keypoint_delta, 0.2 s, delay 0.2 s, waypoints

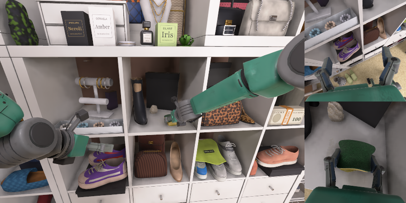R 115 332 613, -12 62 78, 99 0 16, 72. L -200 291 356, 16 65 75, 98 0 -21, 116. Base. Head 2 20. Camera 581, 0 35 94, 100 0 0

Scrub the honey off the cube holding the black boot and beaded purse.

R507505502505497501496498500 L499500501501500498501501499 B501500500 E499500
